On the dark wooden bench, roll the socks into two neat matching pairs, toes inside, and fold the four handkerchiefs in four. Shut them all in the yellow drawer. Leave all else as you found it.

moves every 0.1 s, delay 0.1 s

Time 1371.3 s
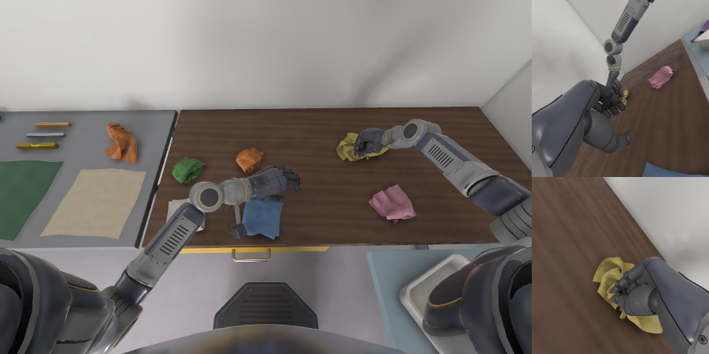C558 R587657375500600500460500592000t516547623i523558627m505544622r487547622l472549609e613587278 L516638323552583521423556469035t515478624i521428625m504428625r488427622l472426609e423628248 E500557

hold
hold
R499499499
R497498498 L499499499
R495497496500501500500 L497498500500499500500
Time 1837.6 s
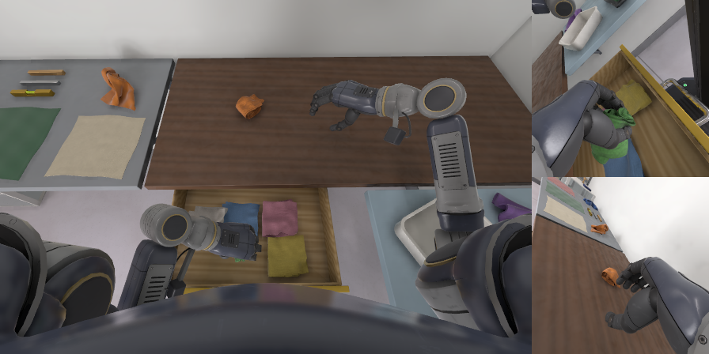C563 R536606347467592521422461549050t515514624i521579625m504580625r487580622l472582609e596610265 L483645269499600500400499507017t516470624i521438625m504438626r487443622l473442609e439615204 E500563

R500499499 L499514499
L500514499
L500515499
L499515499
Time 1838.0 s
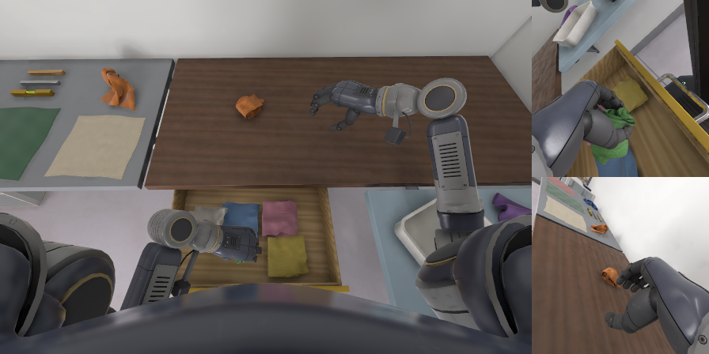C563 R536606347467592521422461549050t515514624i521579625m504580625r487580622l472582609e597610265 L483652269499600500400499507017t516470624i521438625m504438626r487443622l473442609e439614202 E500563

L499514499
L500513499
L500513499501501500500
L499512499
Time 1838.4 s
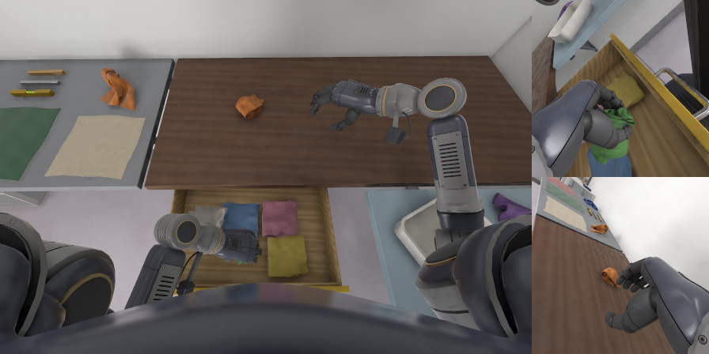C563 R536606347467592521422461549050t515514624i521579625m504580625r487580622l472582609e597610265 L483658269499600500400500507017t516470624i521438625m504438626r487443622l473442609e439613201 E500563

L499512499
L500512499
L500511499
L499511499
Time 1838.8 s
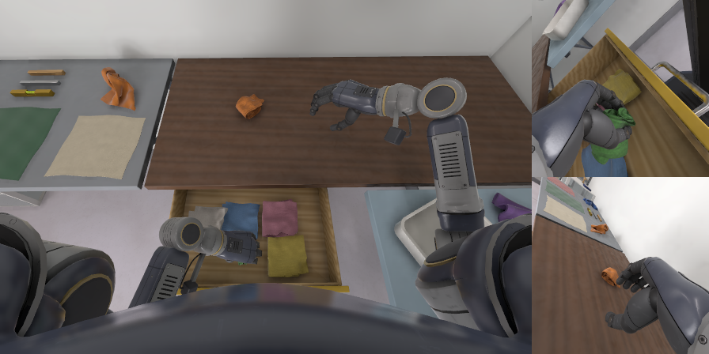C563 R536606347467592521422461549050t515514624i521579625m504580625r487580622l472582609e597610265 L483664269499600500400499508017t516470624i521438625m504438626r487443622l473442609e438613201 E500563

L499511499
L500510500
L500510500
L499510499
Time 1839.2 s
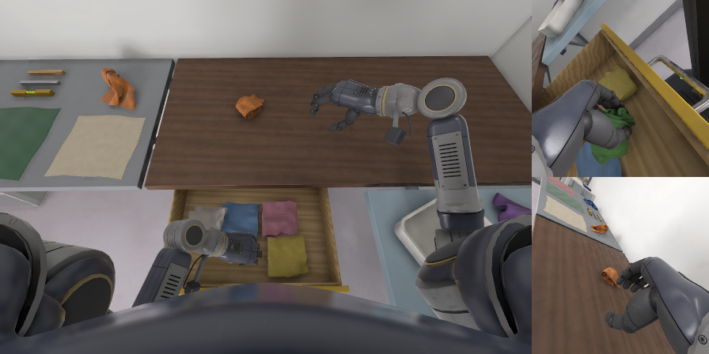C563 R536606347467592521422461549050t515514624i521579625m504580625r487580622l472582609e597610265 L483669269499600500400499508017t516470624i521438625m504438626r487443622l473442609e438613201 E500563

L499509499
L500506499
hold
hold
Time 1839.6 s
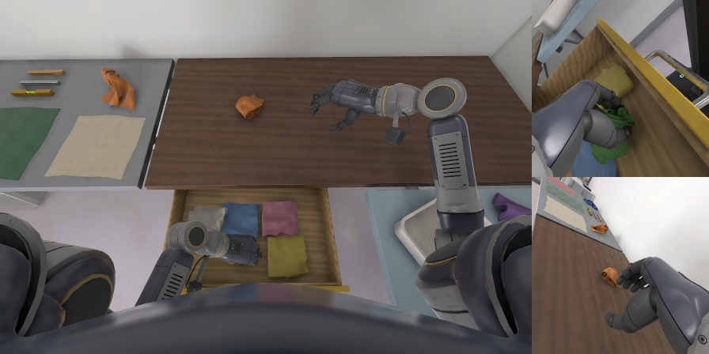C563 R536606347467592521422461549050t515514624i521579625m504580625r487580622l472582609e597610265 L483672269499600500400499508017t516470624i521438625m504438626r487443622l473442609e438613201 E500563

hold
hold
L499500499
R498499499
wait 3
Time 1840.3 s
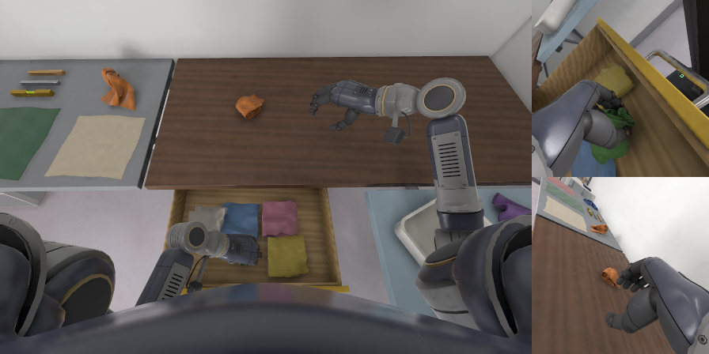C563 R536606347467592521422461549050t515514624i521579625m504580625r487580622l472582609e596610265 L483672269499600500400499508017t516470624i521438625m504438626r487443622l473442609e438613201 E500563

L500501499
L499502498
L499502498
L499503497
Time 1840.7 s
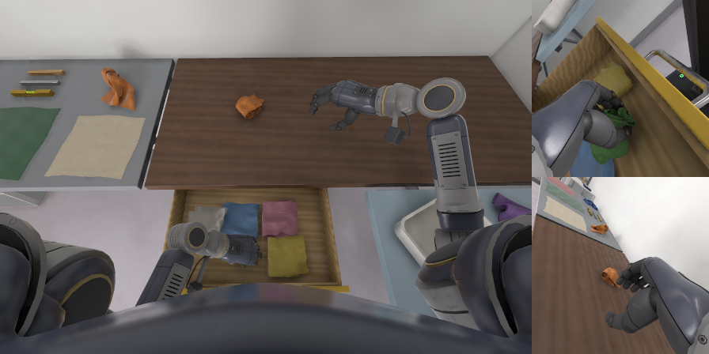C563 R536606347467592521422461549050t515514624i521579625m504580625r487580622l472582609e596610265 L483673268499600500400499508017t516470624i521438625m504438626r487443622l473442609e438613201 E500563

L499505497
L498505496500499500500
L498505496e504498497
L499505497
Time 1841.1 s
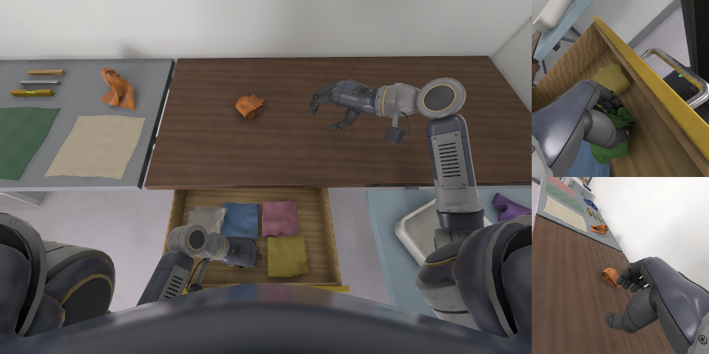C563 R536606347467592521422461549050t515514624i521579625m504580625r487580622l472582609e596610265 L482675267499600500400499507017t516470624i521438625m504438626r487443622l473442609e439612200 E500563

L499505497
L499504497500500499500
L499503498
R499500498 L499502498
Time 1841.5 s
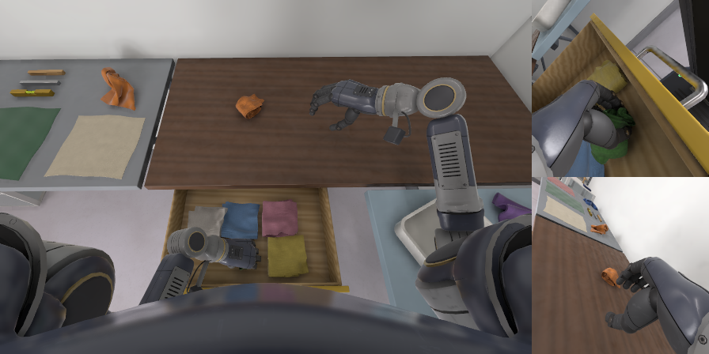C563 R536606347467592521422461549050t515514624i521579625m504580625r487580622l472582609e596610265 L482677266500600500400500507017t516470624i521438625m504438626r487443622l473442609e439612199 E500563

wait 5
L499500499
Lt499504501i500495501m500495501r500494501l498494502
L499499499t499517501i500482502m500483501r500478502l498480502
L498499499t499528501i500472501m500471500r500466500l498472500
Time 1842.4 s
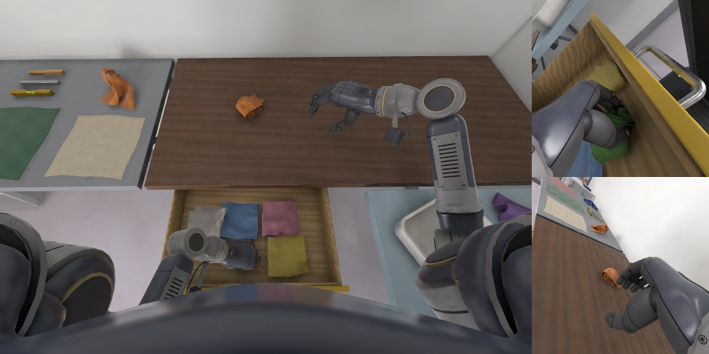C563 R536606347467592521422461549050t515514624i521579625m504580625r487580622l472582609e596611265 L482677266500600500400500507023t515473625i521434626m504435626r487439623l472437611e439612199 E500563

Lt500525499i500475499r501474499l501477498
L499499499m500485498l501486497
Lr500493498l502491497
Lr500496499
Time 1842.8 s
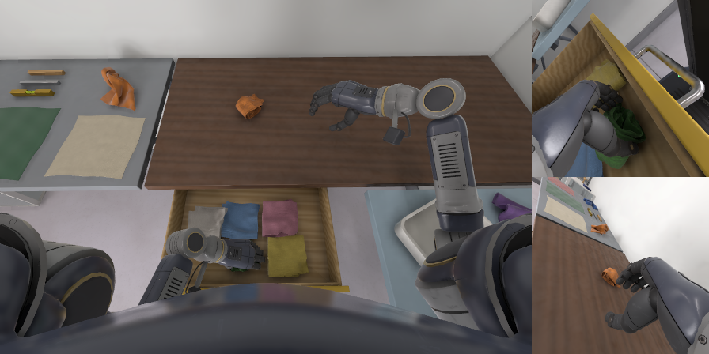C563 R536606347467592521422461549050t515514624i521579625m504580625r487580622l472582609e596611265 L481677266500600500400500507078t515500624i521406626m504407625r488409623l472409609e439612199 E500563

hold
Ll500498499
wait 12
L499500500
hold
L499500499
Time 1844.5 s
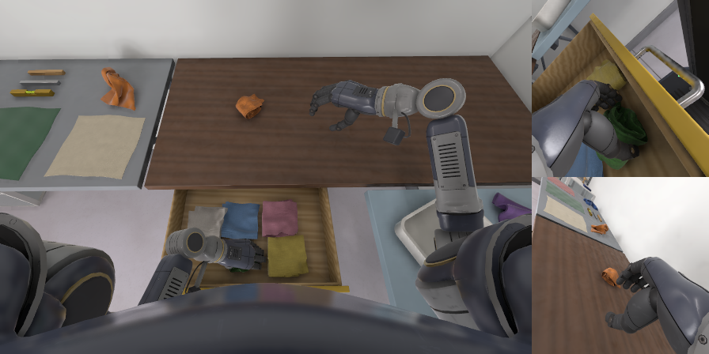C563 R536606347467592521422461549050t515514624i521579625m504580625r487580622l472582609e596611265 L481677266500600500400500507080t515501624i521406625m504406625r488405622l473407608e439612199 E500563

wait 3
L499500499t500508500i500493500m500492500r500492500l499493497
Lt500510499i500490499m500490500
L498499499500501500500t500507499r500492500l499493497
Ll499495497
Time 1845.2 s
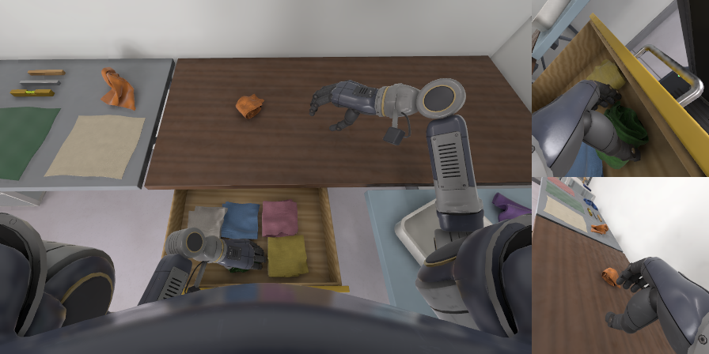C563 R536606347467592521422461549050t515514624i521579625m504580625r487580622l472582609e596611265 L481677266500600500400500507096t515509624i522397625m504397625r488398622l472401605e439612199 E500563

L498499500
hold
L498499499
L498498499
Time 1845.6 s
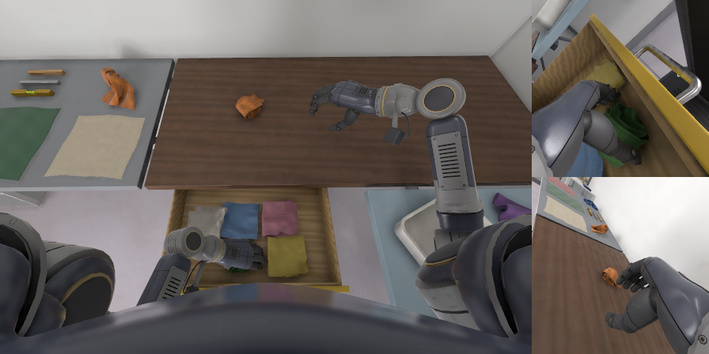C563 R536606347467592521422461549050t515514624i521579625m504580625r487580622l472582609e596611265 L480677266500600500400500508096t515510623i522396624m504396625r488395622l472400605e439612199 E500563

L498498499
L498497499500500501500
L498497499
L498497499
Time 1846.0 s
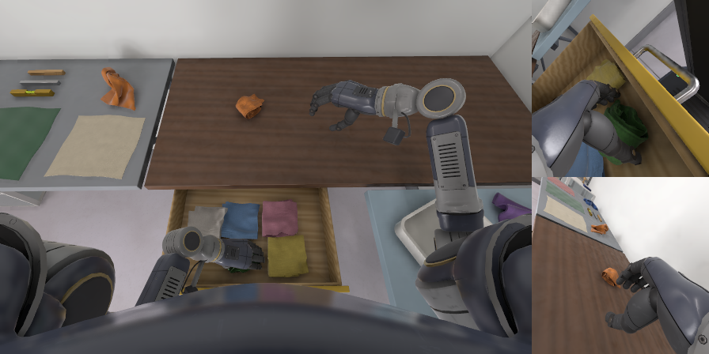C563 R536606347467592521422461549050t515514624i521579625m504580625r487580622l472582609e596611265 L480676266499600500400499508096t515510623i522396624m504396625r488395622l472400605e439611199 E500563

L498495499
L499494499
L499492499
L498490499
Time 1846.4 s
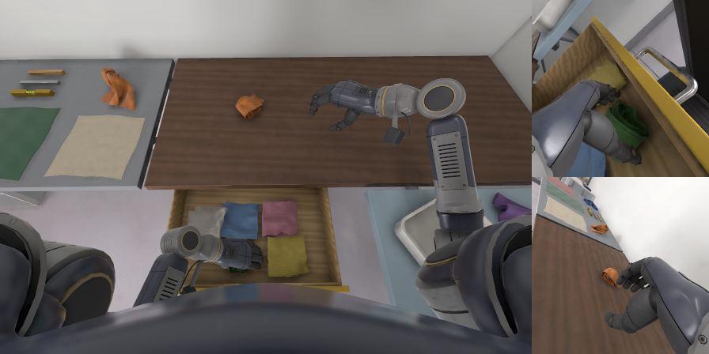C563 R536606347467592521422461549050t515514624i521579625m504580625r487580622l472582609e596611265 L479674266499600500400499508096t515510623i522396624m504396625r488395622l472400605e439611198 E500563

L498489500
L499487500
L499486499
L498485499
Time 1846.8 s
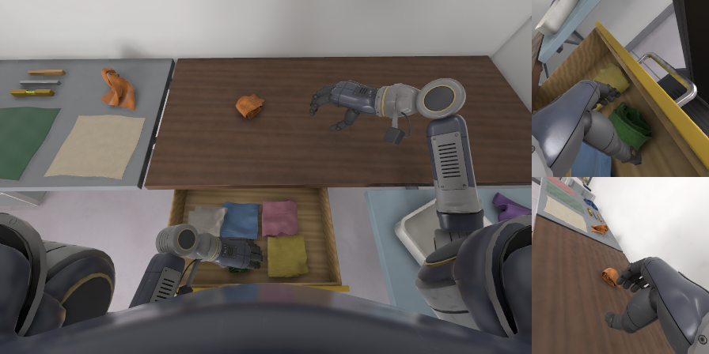C563 R536606347467592521422461549050t515514624i521579625m504580625r487580622l472582609e596611265 L479668266499600500400499508096t515510623i522396624m504396625r488395622l472400605e439610198 E500563

L498484499
L498483499
L498483500500499500500
L497483501500498500500
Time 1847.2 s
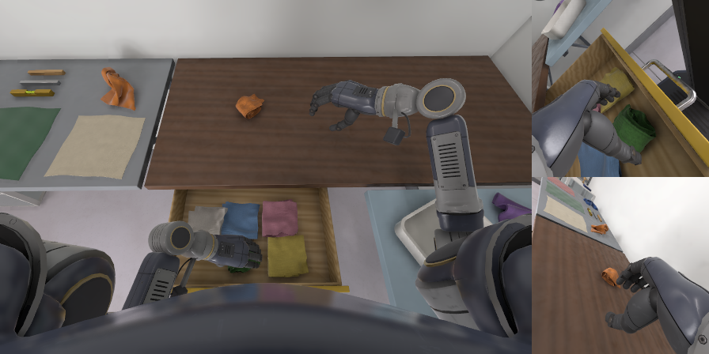C563 R536606347467592521422461549050t515514624i521579625m504580625r487580622l472582609e596611265 L478661266499600500400499507096t515510623i522396624m504396625r488395622l472400605e438610198 E500563

L496482502500498500500
L495480504500497500500
L494480506500497500500
L494481506500498500500
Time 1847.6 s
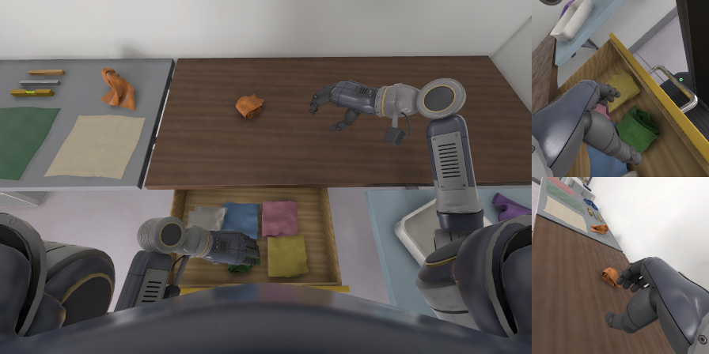C563 R536606347467592521422461549050t515514624i521579625m504580625r487580622l472582609e596611265 L476653268499600500400499503096t515510623i522396624m504396625r488395622l472400605e440611199 E500563

L495481506500498500500
L495482506500498500500
L495483505
L495484505500498500500
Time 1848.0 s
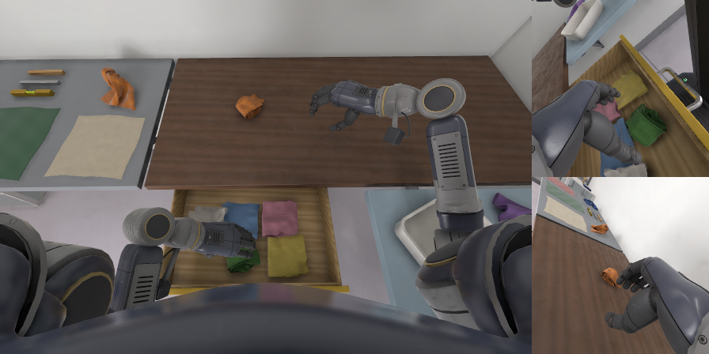C563 R536606347467592521422461549050t515514624i521579625m504580625r487580622l472582609e596611265 L474645271499600500400499501096t515510623i522396624m504396625r488395622l472400605e441615204 E500563

L495486505
L496487504500499500500
L496487504500499500500
L496488504
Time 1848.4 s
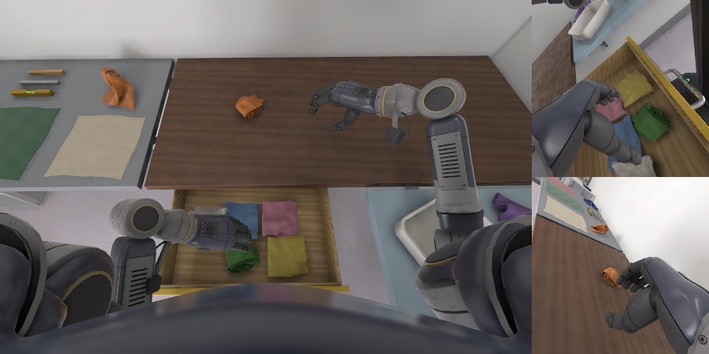C563 R536606347467592521422461549050t515514624i521579625m504580625r487580622l472582609e596611265 L472638273499600500400499499096t515510623i522396624m504396625r488395622l472400605e443619209 E500563

L497493502500499500500
hold
hold
L500500499
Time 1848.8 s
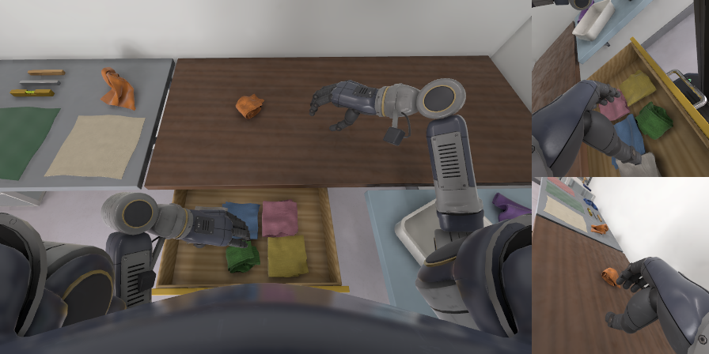C563 R536606347467592521422461549050t515514624i521579625m504580625r487580622l472582609e596611265 L471636274499600500400499497096t515510623i522396624m504396625r488395622l472400605e443620211 E500563

L501500501500500499500
L504499505500499498500e505503505
L507499510501498497500e506505509
L510498516502497496500e504507514
L514497522502496494500e504509519
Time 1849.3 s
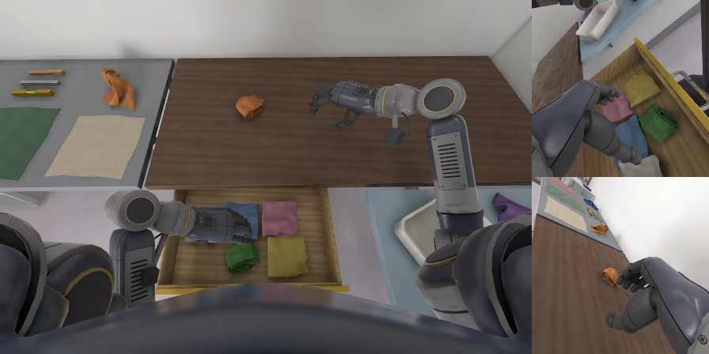C563 R536606347467592521422461549050t515514624i521579625m504580625r487580622l472582609e596611265 L474636278503600501400503495096t515510623i522396624m504396625r488395622l472400605e445622215 E500563

L517495528502495493500e505509524
L518493532503495492500e504510528
L519490537503494492500e503510532
L520488540503494492500e501509537
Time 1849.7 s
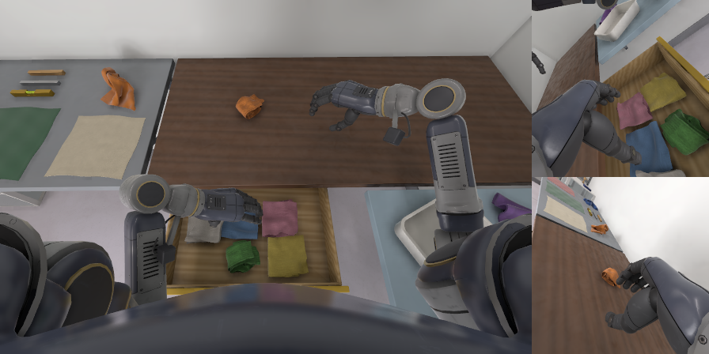C563 R536606347467592521422461549050t515514624i521579625m504580625r487580622l472582609e596611265 L482633291513599505402514488096t515510623i522396624m504396625r488395622l472400605e447626227 E500563

L519486542503494492500e498507540
L517485544502494493500
L514483545502494494500
L511483546502494496500e487499547
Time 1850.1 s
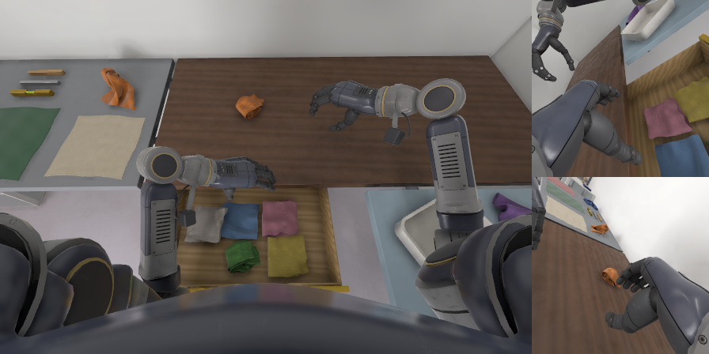C563 R536606347467592521422461549050t515514624i521579625m504580625r487580622l472582609e596611265 L490627311523597509405524480096t515510623i522396624m504396625r488395622l472400605e445629247 E500563

L508484545501493498500e480495547
L501487544500492499500e476491544
R499499499 L498489542499492500500e474487542
L493491541499492502500e472484539
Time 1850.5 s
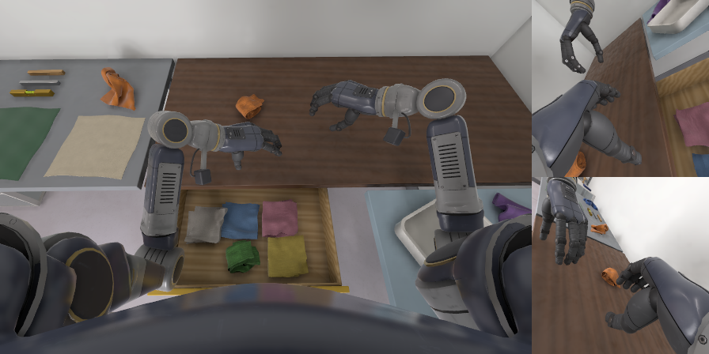C563 R536606347467592521422461549050t515514624i521579625m504580625r487580622l472582609e596611265 L493621331524596511408526470096t515510623i522396624m504396625r488395622l472400605e435625267 E500563

L488494539499491504500e470481535
L483497537498490505500e469479530
L478499534497489505500e469477525
L475500531497489505500e470476521
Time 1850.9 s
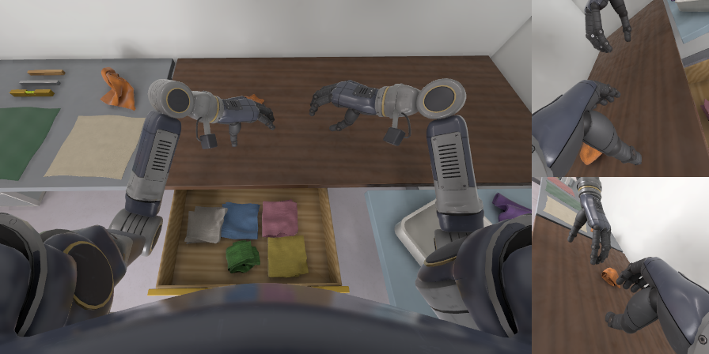C563 R536606347467592521422461549050t515514624i521579625m504580625r487580622l472582609e596611265 L487619348516598511412519457096t515510623i522396624m504396625r488395622l472400605e421616281 E500563

L473502528498489505500e472477516
L472503525498489505500e474478512
L473502521498490505500e477479510
L475502517499491504500e481482507
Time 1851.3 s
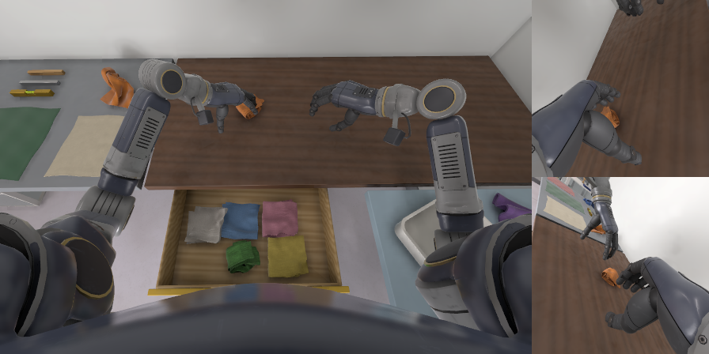C563 R536606346467592521422461549050t515514624i521579625m504580625r487580622l472582609e596611265 L475620360506599508419510442096t515510623i522396624m504396625r488395622l472400605e410606287 E500563

L479502513499493504500e485486504
L484501509499494503500e490489503
L490500505e494493502
L495500501
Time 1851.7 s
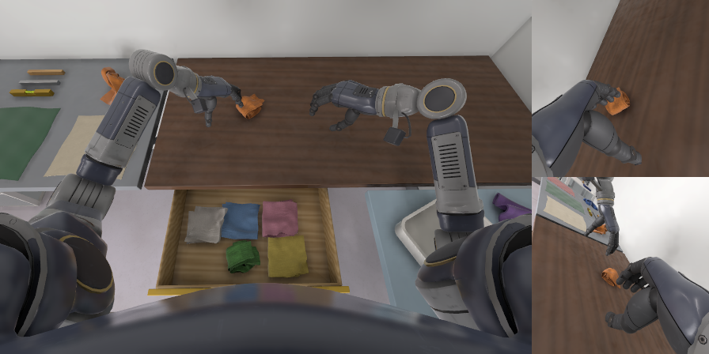C564 R542605346467592522423461550050t515514624i521579625m504580625r487580622l472582609e601609263 L473620366501600507424505435096t515510623i522396624m504396625r488395622l472400605e410599290 E500563

L499499499
hold
hold
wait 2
L503500504t500502500i500498500m500498501r500498500l500495498
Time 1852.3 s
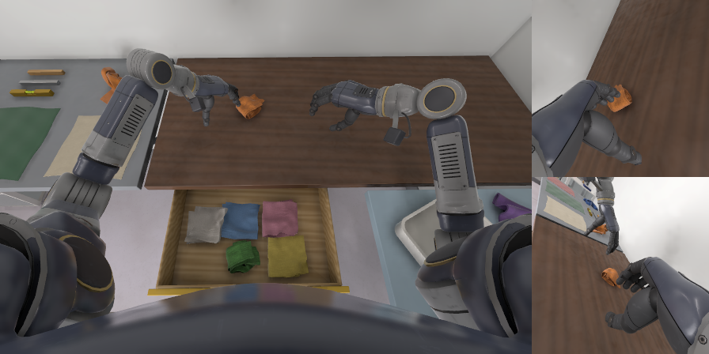C564 R542605346467592522423461550050t515514624i521579625m504580625r487580622l472582609e601609263 L472620367501600507424505435096t515510623i522396624m504396625r488395622l472400605e410599290 E500563

L507500510
L509499513m500499500
L510500514501499500500
L510501515l500500501
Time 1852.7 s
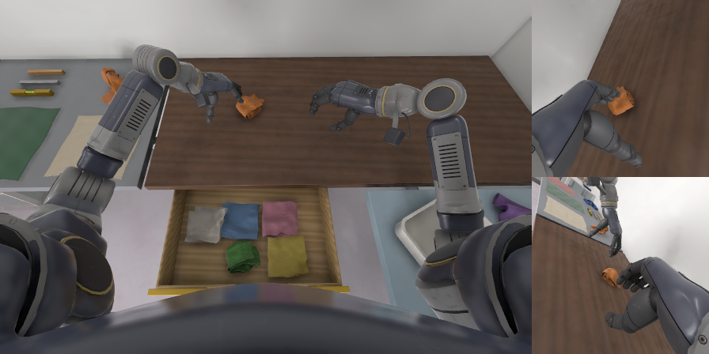C564 R542605346467592522423461550050t515514624i521579625m504580625r487580622l472582609e601609263 L475620372501600507424505435096t515512623i522396625m504394626r487393622l472396602e413597294 E500563

L511501517
L513502519l499500500
L514503521l499499500
L514504521
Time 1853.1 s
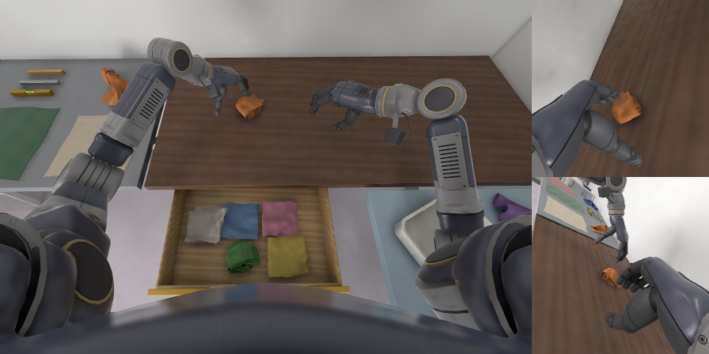C564 R542605346467592522423461550050t515514624i521579625m504580625r487580622l472582609e601609263 L481621380501600507424505435096t515512623i522396625m504394625r487393622l472397603e418594301 E500563

L513505521l500499499
L512506520
L512507518
L510508515l500501501
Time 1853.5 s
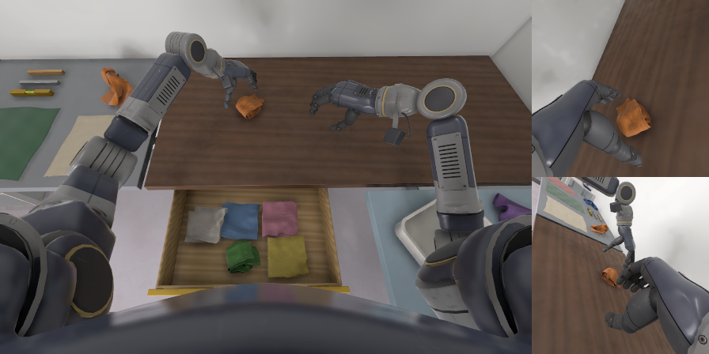C563 R536606346467592521422461549050t515514624i521579625m504580625r487580622l472582609e596611264 L480625389501600507426505433096t515512623i522396625m504394625r487393622l472396602e420591306 E500563

L507508511
L505508508l500500501
L503509506500500501500l500499499e507495505
L502510504l500499499
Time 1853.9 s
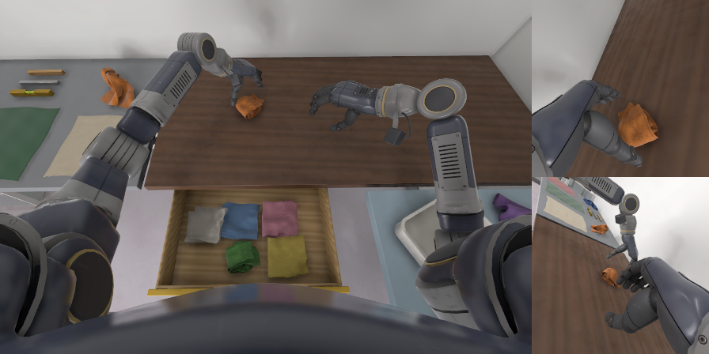C563 R536606346467592521422461549050t515514624i521579625m504580625r487580622l472582609e596611264 L483629394500600507426505433096t515512623i522396625m504394625r487393622l472397603e425590308 E500563

L501511503
L501511502
L501510501
L501509500
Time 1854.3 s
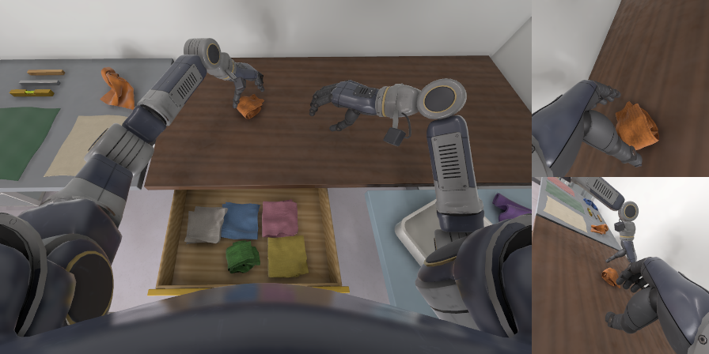C563 R536606346467592521422461549050t515514624i521579625m504580625r487580622l472582609e596611264 L484634396500600507426504433096t515512623i522396625m504394625r487393622l473399604e427590309 E500563

L500508499
L500507499
L500506499
hold
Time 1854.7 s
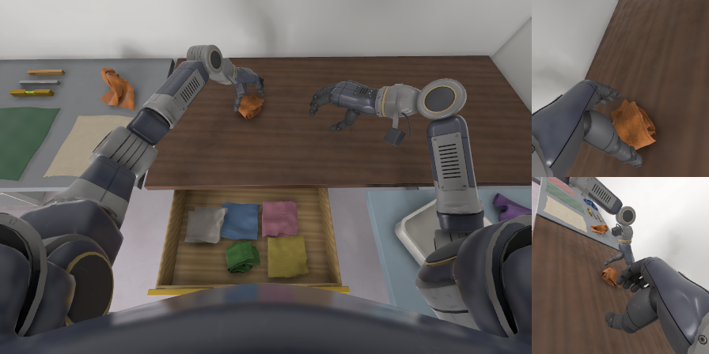C563 R536606346467592521422461549050t515514624i521579625m504580625r487580622l472582609e596611264 L484638396500600507426504433096t515512623i522396625m504394625r487393622l473399604e428591308 E500563

L499500499
hold
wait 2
L500501499
L500503499
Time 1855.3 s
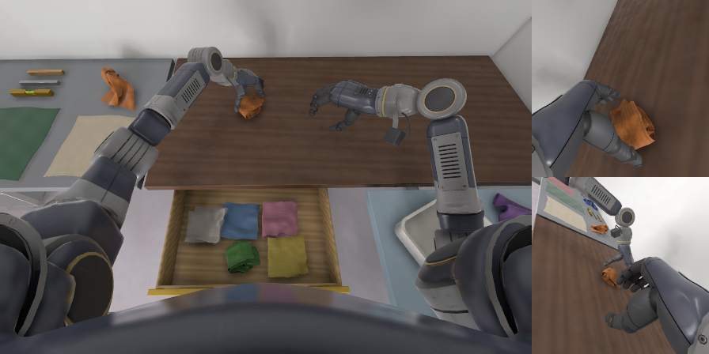C563 R536606346467592521422461549050t515514624i521579625m504580625r487580622l472582609e596611264 L484638396500600507426504433096t515512623i522396625m504394625r487393622l473399604e428592308 E500563

L500504499
L499505499
L499507499499500500500
L499508499
